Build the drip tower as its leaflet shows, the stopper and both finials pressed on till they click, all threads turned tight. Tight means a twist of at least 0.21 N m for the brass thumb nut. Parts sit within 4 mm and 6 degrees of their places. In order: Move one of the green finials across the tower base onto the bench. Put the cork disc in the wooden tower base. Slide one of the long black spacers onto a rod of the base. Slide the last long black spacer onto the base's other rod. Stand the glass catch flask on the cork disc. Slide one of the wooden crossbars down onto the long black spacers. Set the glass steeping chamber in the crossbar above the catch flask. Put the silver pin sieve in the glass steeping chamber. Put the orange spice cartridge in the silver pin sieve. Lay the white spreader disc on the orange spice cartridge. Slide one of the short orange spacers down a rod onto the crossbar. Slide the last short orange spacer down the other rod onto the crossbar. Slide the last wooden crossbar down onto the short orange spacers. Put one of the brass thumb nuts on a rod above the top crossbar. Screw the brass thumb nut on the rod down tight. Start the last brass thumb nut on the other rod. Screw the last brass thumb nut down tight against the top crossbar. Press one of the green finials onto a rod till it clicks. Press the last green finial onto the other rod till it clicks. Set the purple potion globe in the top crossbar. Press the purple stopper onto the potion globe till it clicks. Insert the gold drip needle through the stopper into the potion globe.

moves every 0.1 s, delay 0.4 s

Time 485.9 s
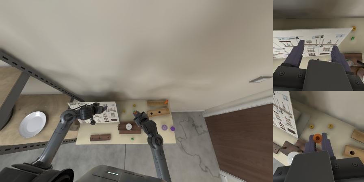C566 R496686281458574552578499563018e542644165 L429686295508591541598500482069e387633198 E511566

R461477472500493500500
R464480474500494501500
R473489480499496500500
R483497488499498500500
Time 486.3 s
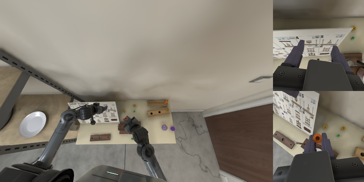C566 R479674268454574548572499570018e546644162 L429686295508591541598500482069e387633198 E511566

R491504495500499500500
R496508497500499500500e495497491
R499506499
hold
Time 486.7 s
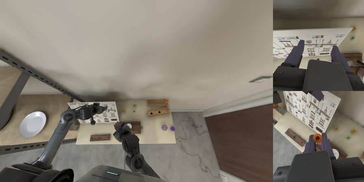C566 R465668258450575544566500575018e550647169 L429686295508591541598500482069e387633198 E511566

hold
hold
R500504500
R501508500
